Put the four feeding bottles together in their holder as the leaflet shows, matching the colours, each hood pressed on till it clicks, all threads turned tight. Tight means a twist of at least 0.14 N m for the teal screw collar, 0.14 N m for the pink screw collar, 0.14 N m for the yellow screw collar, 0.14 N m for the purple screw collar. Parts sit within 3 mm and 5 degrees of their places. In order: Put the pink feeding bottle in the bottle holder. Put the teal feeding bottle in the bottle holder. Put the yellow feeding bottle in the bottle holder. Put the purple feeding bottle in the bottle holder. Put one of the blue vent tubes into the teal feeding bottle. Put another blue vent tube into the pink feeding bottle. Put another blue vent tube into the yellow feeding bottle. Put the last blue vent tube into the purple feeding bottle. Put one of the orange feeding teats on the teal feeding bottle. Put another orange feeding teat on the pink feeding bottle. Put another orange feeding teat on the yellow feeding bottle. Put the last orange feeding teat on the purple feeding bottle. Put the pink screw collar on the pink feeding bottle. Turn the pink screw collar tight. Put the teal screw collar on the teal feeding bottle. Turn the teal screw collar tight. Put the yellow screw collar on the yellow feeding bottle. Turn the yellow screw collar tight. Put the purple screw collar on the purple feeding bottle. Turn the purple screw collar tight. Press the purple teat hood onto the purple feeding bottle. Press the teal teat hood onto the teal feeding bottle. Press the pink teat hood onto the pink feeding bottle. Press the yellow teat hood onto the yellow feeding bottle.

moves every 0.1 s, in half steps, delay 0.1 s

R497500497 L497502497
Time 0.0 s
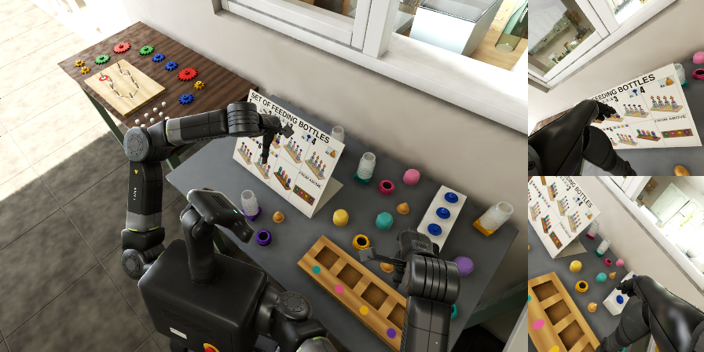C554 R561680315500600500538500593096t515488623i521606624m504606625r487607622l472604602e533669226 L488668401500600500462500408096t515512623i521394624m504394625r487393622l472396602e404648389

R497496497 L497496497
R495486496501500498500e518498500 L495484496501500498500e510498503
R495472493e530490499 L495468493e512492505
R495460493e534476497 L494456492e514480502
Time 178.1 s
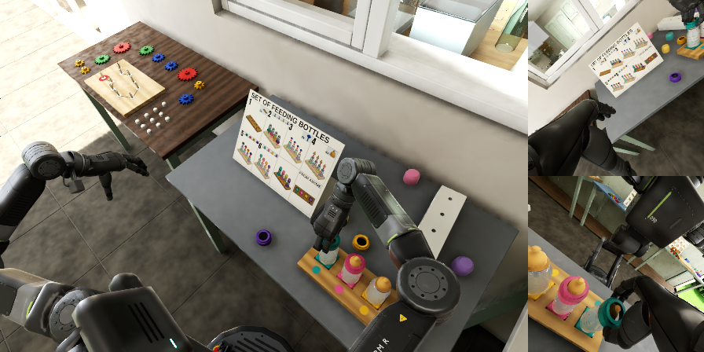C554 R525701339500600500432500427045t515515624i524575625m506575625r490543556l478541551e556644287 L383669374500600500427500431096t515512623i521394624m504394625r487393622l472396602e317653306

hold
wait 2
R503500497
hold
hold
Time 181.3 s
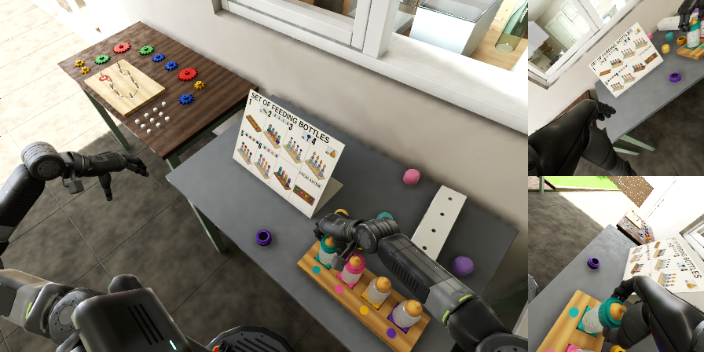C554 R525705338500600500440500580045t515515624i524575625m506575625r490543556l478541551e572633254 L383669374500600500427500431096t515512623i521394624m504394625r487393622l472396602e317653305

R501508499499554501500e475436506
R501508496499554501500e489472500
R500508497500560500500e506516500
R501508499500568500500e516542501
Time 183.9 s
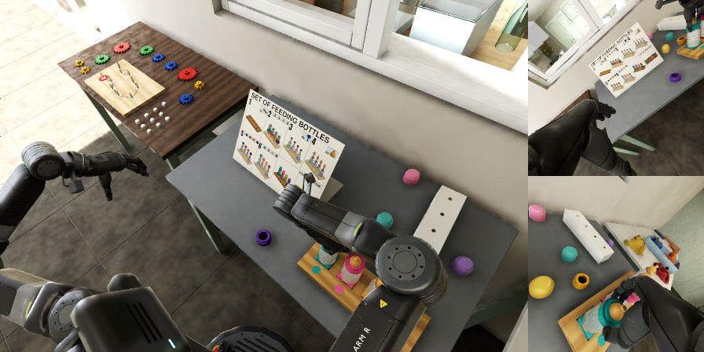C554 R525705338500600500594500465045t515515624i524575625m506575625r490543556l478541551e547630291 L383669374500600500427500431096t515512623i521394624m504394625r487393622l472396602e317653305

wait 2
R501506499t502518497i499490498m500492498
R501508499500496500500t501507499i499496499m500497499
R501508499500474500500t500499500i500501500m500501500
R503506500500448500500t500499500i500501500
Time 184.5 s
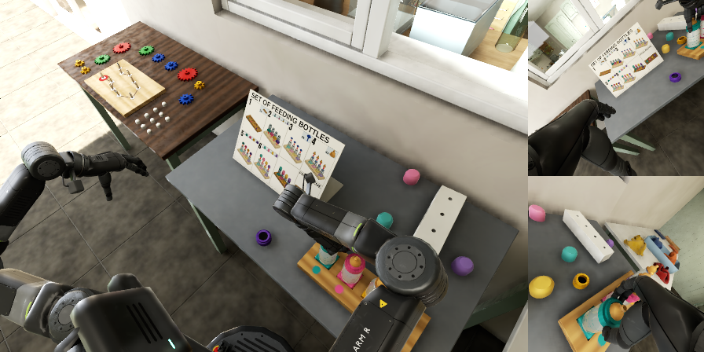C554 R525705338500600500594500466046t515515624i524575625m506575625r490543556l478541551e547630291 L383669374500600500427500431096t515512623i521394624m504394625r487393622l472396602e317653305

R503506500500418500500t500499500i500502500m500502500
R501506499500398500500t500498500i500502500m500503500e538472450
R500502497500390500500t499495500i500506500m500507500r500499501l500500501
R500500497500388500500t499495500i500506500m500507500r500498504l500499504
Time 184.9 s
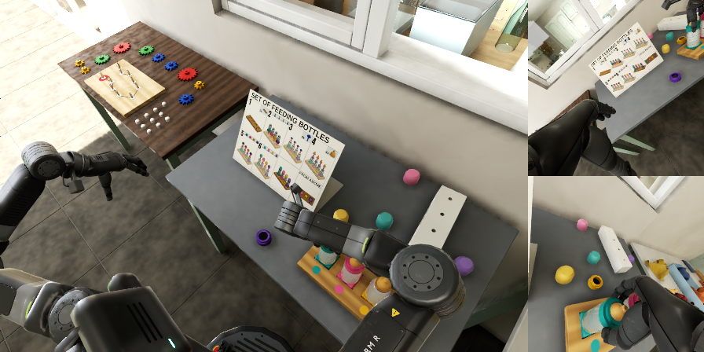C554 R526706338500600500599500515050t516512624i524578625m506578625r490543556l478541551e552627285 L383669374500600500427500431096t515512623i521394624m504394625r487393622l472396602e317653306

R500500500501388501500t499498500l501497504e561496414
R501502499501388501500r500499507l500499504
R501502499501388501500t500501500l500500502e553502406
R501504499500390500500l501500502
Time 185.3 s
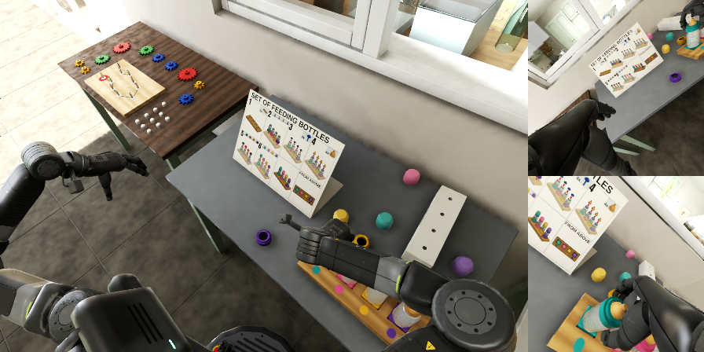C554 R525706338500600500561500579060t515509624i524584625m506584625r490541560l478539555e563626269 L383669374501600500427501431096t515512623i521394624m504394625r487393622l472396602e317653305

R501502499501404501500r500500502l501500502e526496433
R501502499500418503500r500500502e511484455
R503502500500428503500l500500502
R503500503500436503500
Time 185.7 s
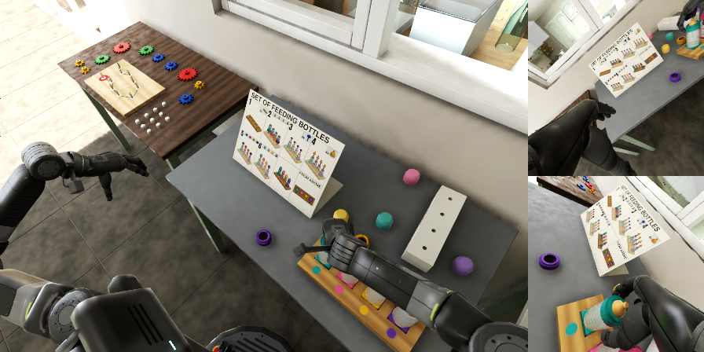C554 R525706338501600499498501600060t515509624i524584625m506584625r490541565l478540557e569626256 L383669374500600500427500431096t515512623i521394624m504394625r487393622l472396602e317653305

R503502503501440501500e508514489
R503502503501442501500l501500501e522548483
R503504500500440500500e527576487
R503504497500432500500e523586497
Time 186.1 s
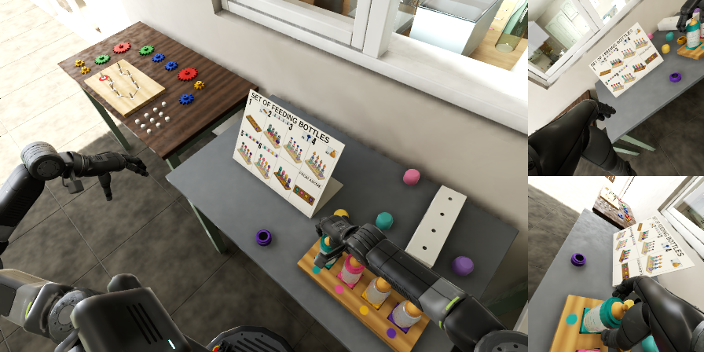C554 R525706338500600500457500590060t515509624i524584625m506584625r490541566l478539559e571629254 L383669374501600500427501431096t515512623i521394624m504394625r487393622l472396602e317653305

R503502497500422500500
R501502499501414501500
R500502500501402501500e485538555
R500504500500392500500
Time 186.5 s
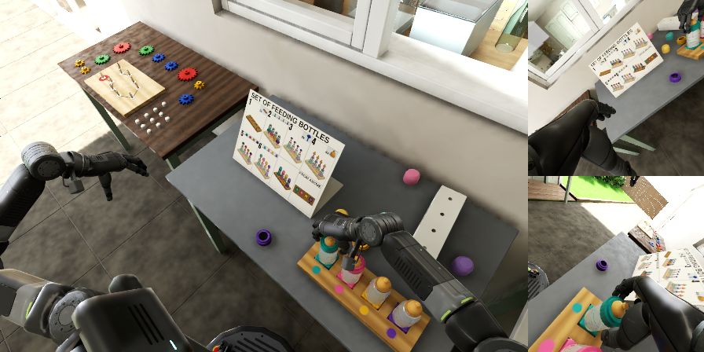C554 R525706338500600500419500558060t515509624i524584625m506584625r490541566l479539559e573644256 L383669374500600500427500431096t515512623i521394624m504394625r487393622l472396602e317653305

R500502500500388500500e461516588
R500502500500386500500
R500502500500386500500e445504591
R501504499499392499500
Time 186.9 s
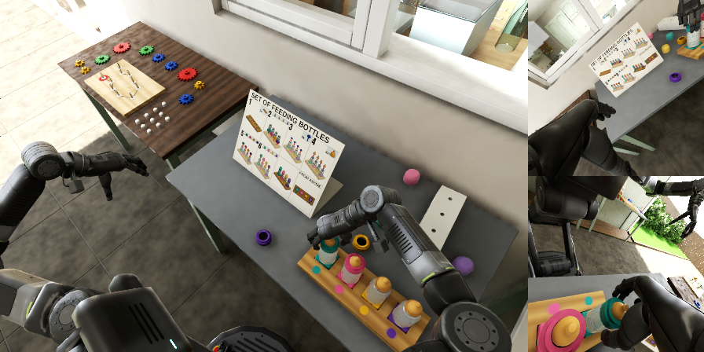C554 R525706338500600500401500488060t515509624i524584625m506585625r490541566l479539559e567649271 L383669374500600500427500431096t515512623i521394624m504394625r487393622l472396602e317653305

R503502500499402499500e443492573
R503502500499422499500
R503502500500454497500
hold
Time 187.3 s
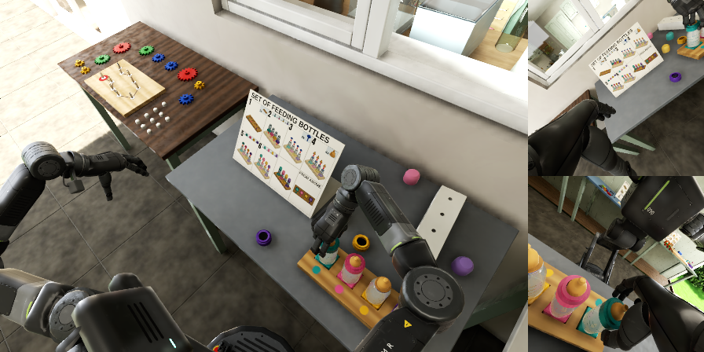C554 R525706338499600500429499429060t515509624i524584625m506585625r490541566l479539559e557650286 L383669374500600500427500431096t515512623i521394624m504394625r487393622l472396602e317653305

hold
R503502497
Rt500502500i500499500m500499500
Rt500506500i500495500m500495500
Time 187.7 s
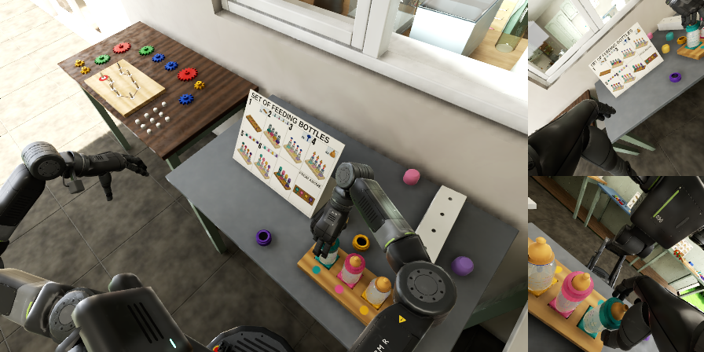C554 R525706338500600500435500424060t515509624i524584625m506584625r490541566l479539559e556649287 L383669374500600500427500431096t515512623i521394624m504394625r487393622l472396602e317653306

hold
Rt500505500i500495500m500495500
Rt500504500i500495500m500495500
Rt500499500i500495500m500495500
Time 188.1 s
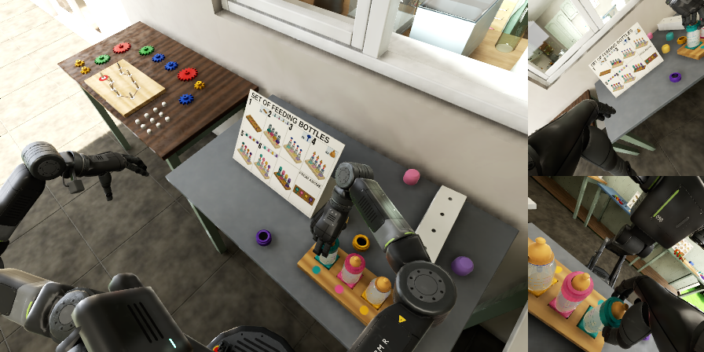C554 R525706338500600500435500424049t515514624i524579625m506579625r490541566l479539559e556649287 L383669374500600500427500431096t515512623i521394624m504394625r487393622l472396602e317653305

Ri500501500m500498500
R501502499500518500500t500507499i500498499m500498499
R501504499500544500500t501517498i499495499m500495498r500500497l500500498
R503504497500574500500t502524496i499490499m500491498e540492450
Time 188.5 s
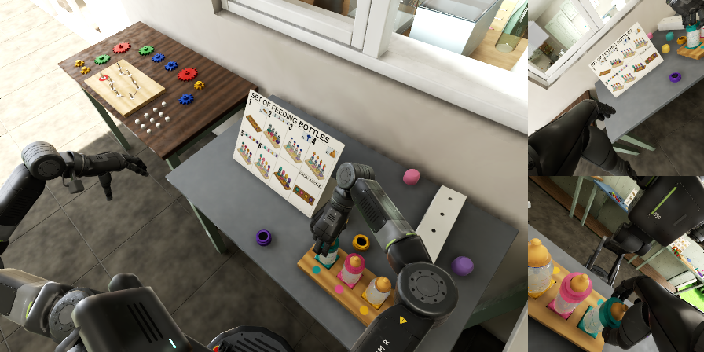C554 R525706338500600500429500429048t515514624i524577625m506577625r490541566l479539559e556649286 L383669374500600500427500431096t515512623i521394624m504394625r487393622l472396602e317653305

R503504497500596500500i499490499m500490498r500500497l501500497
R503502497501608501500i499488498m500489497r500500497
R500502497501612501500l501501498e555488409
R500504497503612500500t502521496r500500497l500500498
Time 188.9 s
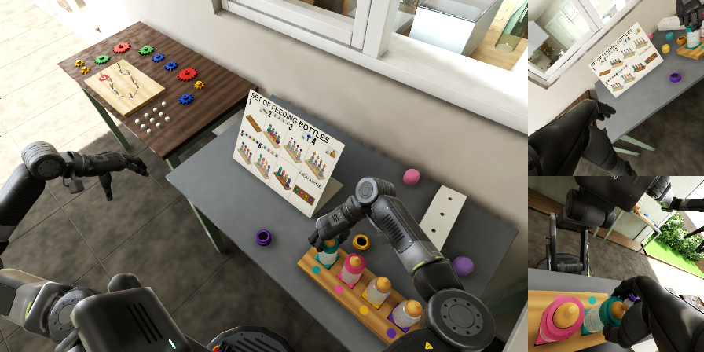C554 R525706338500600500401500487045t515517624i524577625m506577625r490541562l479540556e565649274 L383669374500600500427500431096t515512623i521394624m504394625r487393622l472396602e317653305

R501504499501612499500e537466413
R501502499501604501500m500489498r500501497l500500498
R501502499501594501500
R501504499501584501500r500501497l500501498e504440459
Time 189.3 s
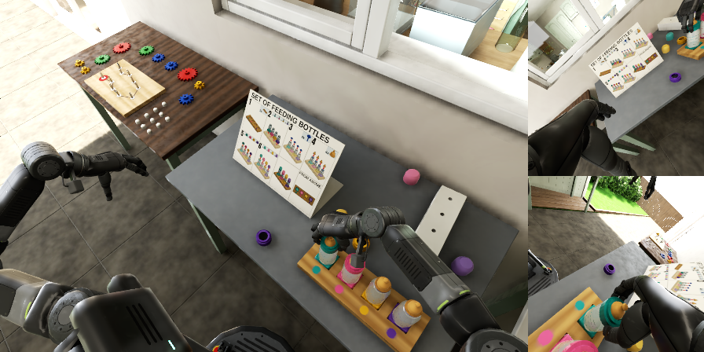C554 R525706338500600500417500556045t515516624i524576625m506577625r490541559l479540554e573644258 L383669374500600500427500431096t515512623i521394624m504394625r487393622l472396602e317653305

R501504499501576499500
R501504499500568500500e494450486
R500504497500564500500r500501499l500501499e500484489
R501504499499568501500e506518494
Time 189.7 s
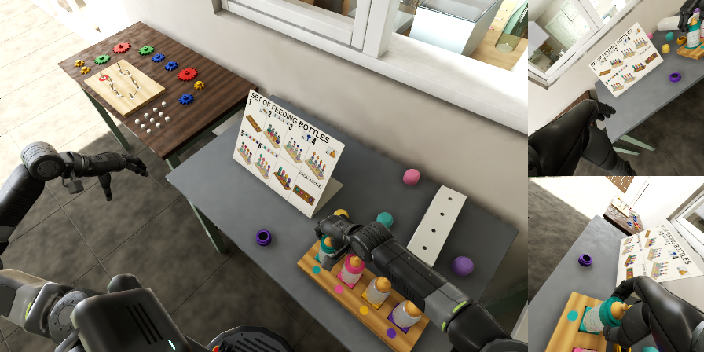C554 R525706338500600500455500589045t514516624i524576625m506577625r490542557l478541552e572634253 L383669374501600500427500431096t515512623i521394624m504394625r487393622l472396602e317653305

R501504499500574500500e509542503
R503504500500580500500e504548516 Le501496504
R503504500500590500500t504522495r499501499
R503504500500604500500
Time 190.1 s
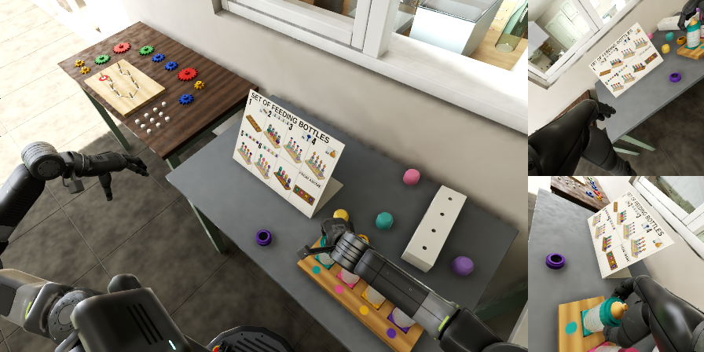C554 R525706338500600500503500600045t514516624i524576625m506577625r490542556l478542551e574641253 L383669374500600500427500431096t515512623i521394624m504394625r487393622l472396602e317653305

R501504501499612499500
R500504500499614499500e453492600
R500504500499612499500e445484600
R501504499499614499500e436484597
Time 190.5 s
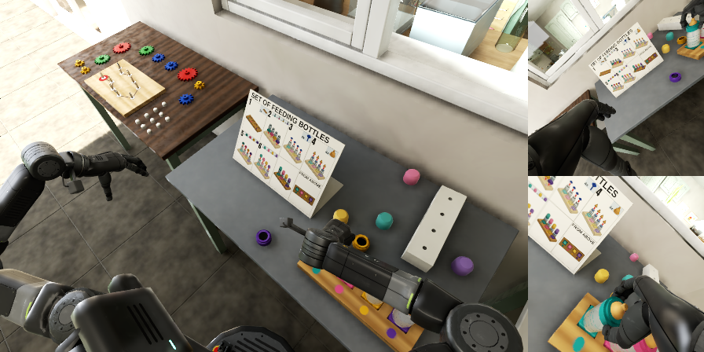C554 R525706338499600501563500578045t516516624i524576625m506576625r489543556l478542551e569642267 L383669374500600500427500431096t515512623i521394624m504394625r487393622l472396602e317653305

R501504499499612499500e436482586
R501504499497614500500t501522496e425456580
R501502499497604500500e427444563 Le501494501
R501502499497592500500e434444547
